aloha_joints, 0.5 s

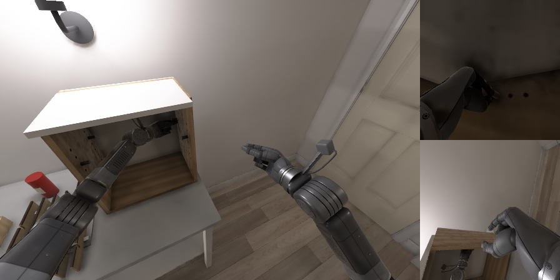R joints 15 32 -17 141 19 -66 135, 446 -116 323, 57 82 0, 75 -51 -42, 15, tips 15 25 124, 15 69 125, 6 43 74, -10 41 66, -21 39 59. L joints 53 26 -37 60 72 -26 82, 737 175 239, 48 -88 -1, -79 -44 44, 0, tips 10 -46 120, 17 -49 124, 7 -45 63, -10 -43 56, -22 -42 51. Torso joints 374. Base. Head 0 38. Camera 80 5 641, 79 0 -62, 0 -100 0
[0.921, 0.456, -0.651, 1.046, 1.260, -0.457, 1.433, 0.00, 0.010, -0.046, 0.120, 0.017, -0.049, 0.124, 0.007, -0.045, 0.063, -0.010, -0.043, 0.056, -0.022, -0.042, 0.051, 0.266, 0.562, -0.298, 2.464, 0.324, -1.145, 2.358, 0.16, 0.015, 0.025, 0.124, 0.015, 0.069, 0.125, 0.006, 0.043, 0.074, -0.010, 0.041, 0.066, -0.021, 0.039, 0.059, 0.374, 0.000, 0.000, 0.000, 0.000, 0.664]

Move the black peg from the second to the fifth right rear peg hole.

[0.921, 0.456, -0.649, 1.046, 1.270, -0.458, 1.423, 0.00, 0.017, -0.065, 0.109, 0.024, -0.026, 0.110, 0.007, -0.045, 0.063, -0.010, -0.042, 0.057, -0.022, -0.042, 0.050, 0.268, 0.556, -0.304, 2.469, 0.316, -1.153, 2.359, 0.16, 0.015, 0.026, 0.124, 0.015, 0.069, 0.125, 0.006, 0.043, 0.074, -0.010, 0.041, 0.065, -0.021, 0.039, 0.058, 0.374, 0.000, 0.000, 0.000, 0.001, 0.663]
